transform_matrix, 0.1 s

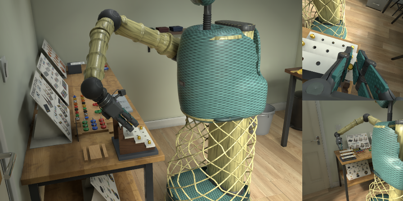R 605 261 151, -63 11 -77, 18 98 0, 13. Base. Camera 1031 1366 711, -40 -84 -36, -90 44 -3
matrix: -0.757 0.176 -0.630 0.605 0.137 0.984 0.111 0.261 0.639 -0.002 -0.769 0.151; gripper: 0.013
base: 0.000 0.000 0.000

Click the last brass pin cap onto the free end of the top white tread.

matrix: -0.757 0.176 -0.630 0.609 0.137 0.984 0.110 0.261 0.639 -0.002 -0.769 0.150; gripper: 0.000
